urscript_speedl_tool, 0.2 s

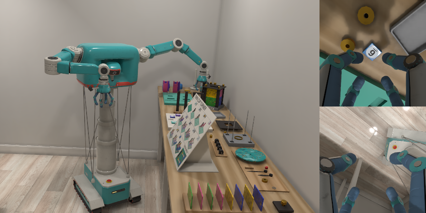R -316 538 1773, 1 100 0, 11 0 99, 67, tips 0 -40 123, 41 0 123, 0 40 123, -40 0 123. L 392 583 2515, -1 100 0, 99 1 -14, 42, tips 0 28 123, 28 0 124, 0 -27 123, -28 0 123. Base. Camera 665, 2 29 96, 100 -6 0

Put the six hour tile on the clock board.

speedl(in_tool([0.000, 0.000, 0.000, 0.00, 0.00, 0.00]), a=5) # right
rq_move(120) # right
set_thumb([0.000, 0.000, 0.000]) # right
set_index([0.000, 0.000, 0.000]) # right
set_middle([0.000, 0.000, 0.000]) # right
set_ring([0.000, 0.000, 0.000]) # right
speedl(in_tool([0.001, -0.004, 0.136, 0.00, 0.00, 0.00]), a=5) # left
rq_move(170) # left
set_thumb([0.000, 0.000, 0.000]) # left
set_index([0.000, 0.000, 0.000]) # left
set_middle([0.000, 0.000, 0.000]) # left
set_ring([0.000, 0.000, 0.000]) # left
set_base([0.000, 0.000, 0.00])
